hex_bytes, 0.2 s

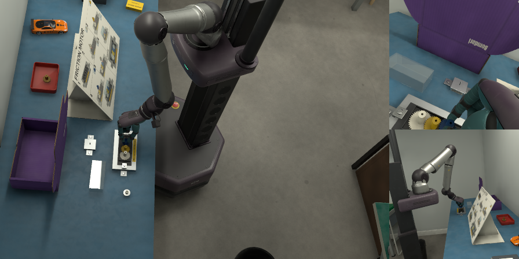R 67 1663 857, -3 95 -33, -100 -4 -2, 1, tips 16 35 124, 16 56 126, 6 45 63, -10 43 56, -22 42 51. Base. Camera 1730, 17 86 48, 98 -20 0

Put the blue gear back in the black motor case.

7E37F783E800800800FFF800800800800800800800800800800800800800800800800800800
